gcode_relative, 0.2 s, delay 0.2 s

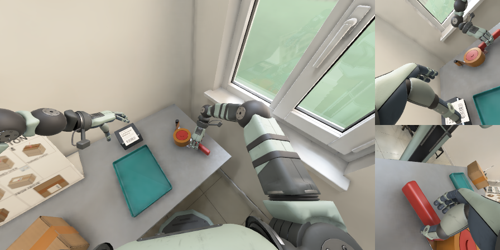R 504 -128 45, -1 0 -100, -77 64 1, 49, tips 13 8 104, 18 70 106, 3 69 106, -11 70 102. L 478 222 278, 13 -11 -99, -75 63 -17, 81, tips 13 10 103, 17 -87 105, 4 -89 106, -11 -90 102. Base. Head -8 50. Camera 132 -10 673, 64 -9 -76, -14 -99 0

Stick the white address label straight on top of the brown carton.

T1 G91 G1 X-0.5 Y-0.1 Z18.1 A0.0 B0.0 C0.0 S47.8
